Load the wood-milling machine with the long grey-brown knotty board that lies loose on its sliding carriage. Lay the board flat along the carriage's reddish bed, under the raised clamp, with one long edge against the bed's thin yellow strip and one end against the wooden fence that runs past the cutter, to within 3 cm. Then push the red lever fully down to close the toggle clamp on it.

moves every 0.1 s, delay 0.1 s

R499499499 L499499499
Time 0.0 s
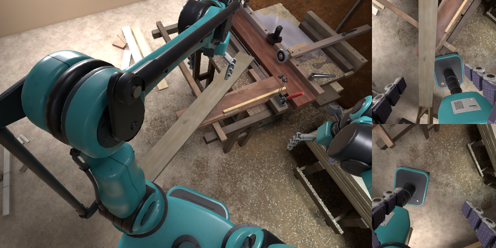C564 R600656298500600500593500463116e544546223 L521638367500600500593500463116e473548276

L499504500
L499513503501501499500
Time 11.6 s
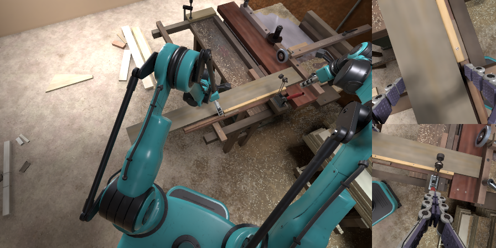C564 R628677382486594532592500539000e583576280 L541727389532595505528495404116e496593329

R503529490
R508525479
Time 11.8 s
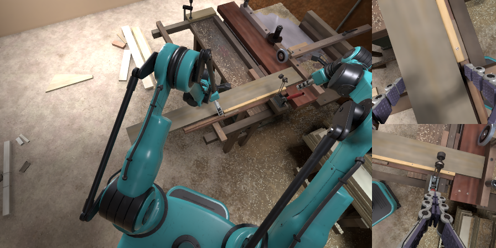C564 R628682382487594532592500539000e584578282 L541727389532595505528495404116e496593329

R512521472
R514522469
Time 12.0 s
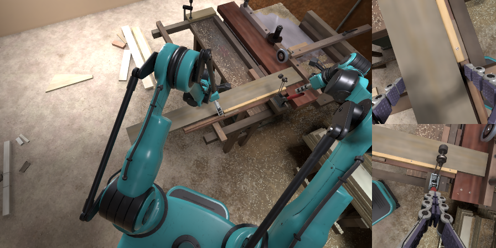C564 R629686379487594532592499539000e586578281 L542727389532595505528495404116e496593329

R513523471
R511525474
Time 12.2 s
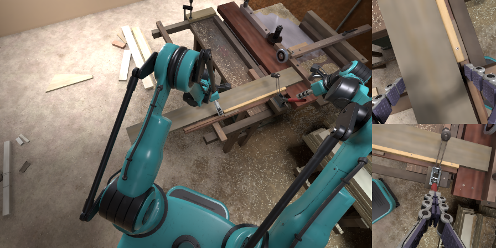C564 R631690374487594532592499539000e587579280 L541727389532595505528495404116e496593329

R509526477
R507525482
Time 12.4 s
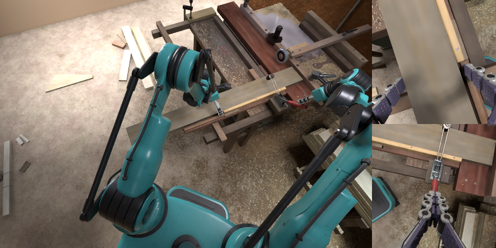C564 R633696369487594532592499539000e589580280 L541727389532595505528495404116e496593329

R505522486
R504519490
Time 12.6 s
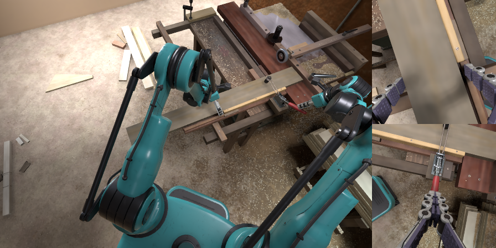C564 R634699367487594532592499539000e591582280 L541727389532595505528495404116e496593329

R503517492
R502516493
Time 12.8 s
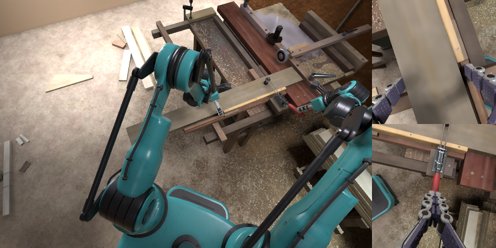C564 R635703366487594532592499539000e592583281 L541727389532595505528495404116e496593329

R502517494
R502520494
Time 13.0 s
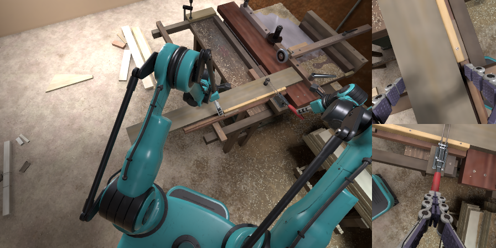C564 R635705365487594532592499539000e593584281 L542727389532594505528495404116e496593329

R502523495
R501520496
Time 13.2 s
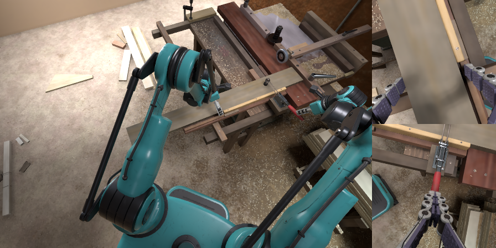C564 R636707365487594533592499539000e594586282 L542727389533594504527495404116e497593330

hold
R500499499 L500498499500500500500
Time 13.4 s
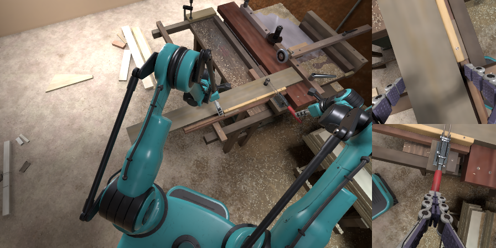C564 R636709364487594532592500539000e594587283 L541727389532595505528495404116e496593329

hold
hold
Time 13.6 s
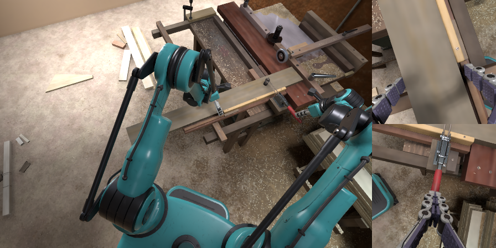C564 R636709364487594532592499539000e594587283 L541727389532595505528495404116e496593330

hold
hold
R500489499 L498491501
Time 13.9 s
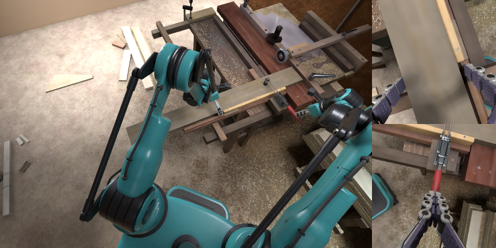C564 R635709365487594532592499539000e594587283 L541727390532595504528495404116e495593330

R500478498501500500529 L495481503
R501462496 L490465502
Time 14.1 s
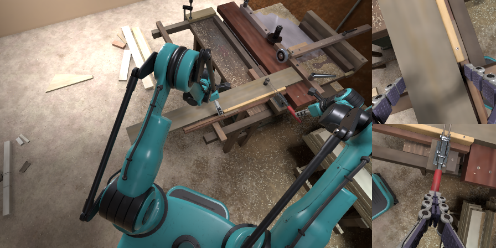C564 R635707364487594532592500539000e593585282 L541725390532595504528495404116e494591329

R502450492500500500540 L487451498
R503442487500500500540 L485442495
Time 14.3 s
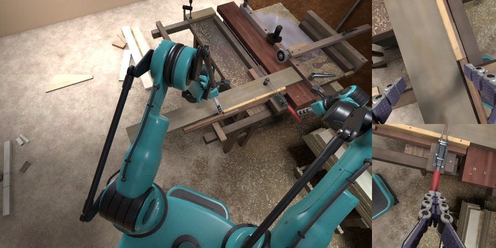C564 R636698363487594532592499539000e591581279 L538716390532595504528495404116e492586326

R505440483500500500540 L485439493
R505447483500500500540 L487446493
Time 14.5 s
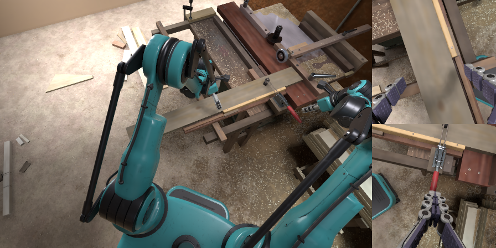C564 R637691361487594532592499539006e589575275 L537709389532595504528495404116e490578322

R505457485500500500540 L489456494
R503473491500500500540 L493472497
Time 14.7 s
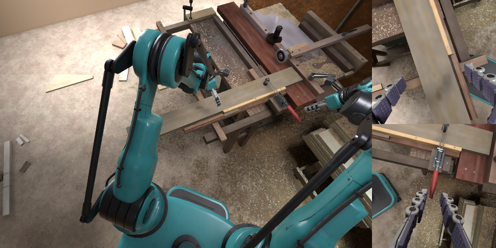C564 R638683359487594532592500539046e587571272 L535701389532595505528495404116e487573318

R501486496501500500540
R500494499501500500540
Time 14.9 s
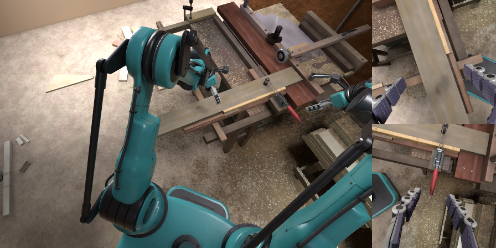C564 R638680358487594532592500539081e587569270 L534697388532595505528495404116e486571316

R499497499500500500535
L499498499
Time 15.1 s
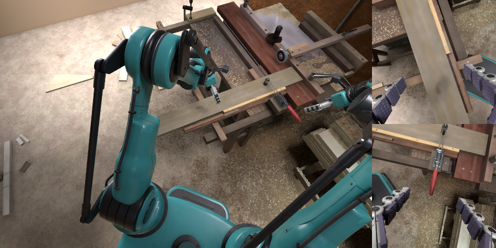C564 R638680358487594532592499539108e586569270 L534697388532595504528495404116e486571316

hold
R499498499
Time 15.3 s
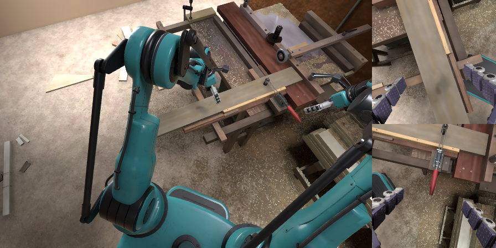C564 R638680358487594532592500539116e586569270 L534697388532595504528495404116e486571316

hold
R499499501
R498499501 L498499499
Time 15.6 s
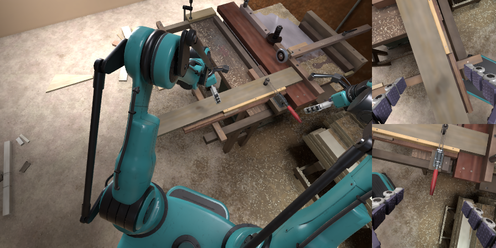C564 R638680358487594532592500539116e586569270 L534697388532595504528495404116e486571316

hold
hold
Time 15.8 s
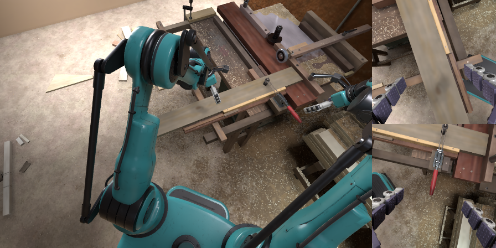C564 R638680358487594532592500539116e586569270 L534697388532595504528495404116e486571316

L499498499
hold
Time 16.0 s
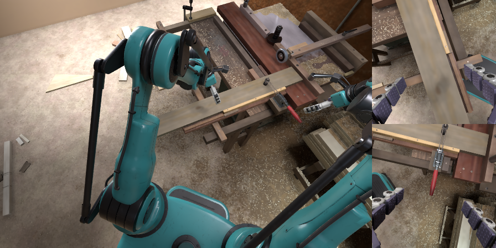C564 R638680358487594532592500539116e586569270 L534697388532595504528495404116e486571316

hold
hold
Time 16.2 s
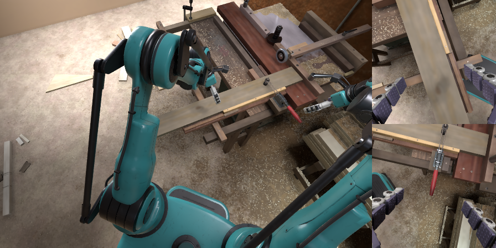C564 R638680358487594532592500539116e586569270 L534697388532595504528495404116e486571316

hold
hold
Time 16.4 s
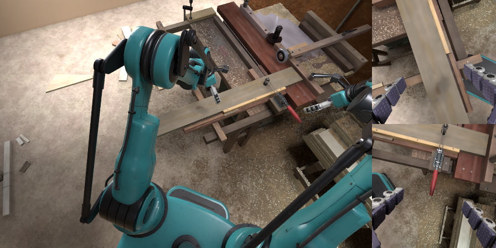C564 R638680358487594532592500539116e586569270 L534697388532595504528495404116e486571316

hold
hold
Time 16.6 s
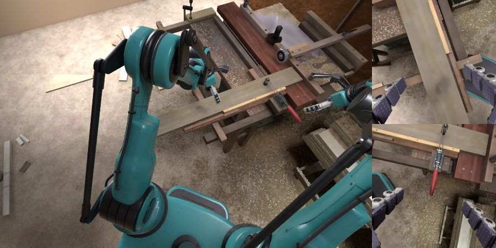C564 R638680358487594532592500539116e586569270 L534697388532595504528495404116e486571316

done
